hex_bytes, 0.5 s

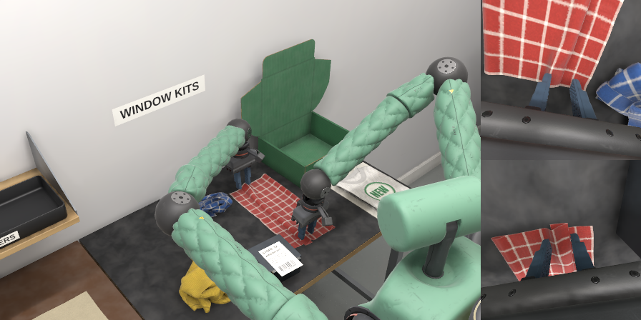R 189 1185 1221, -7 99 7, -77 -1 -63, 31. L -8 1189 1476, 7 99 -9, -77 -1 -64, 31. Base. Camera 1223, -1 59 81, 100 2 0

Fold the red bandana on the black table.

80D7327FB7F37E57F4AC27FE6F87FA7F8809801AD1800800800
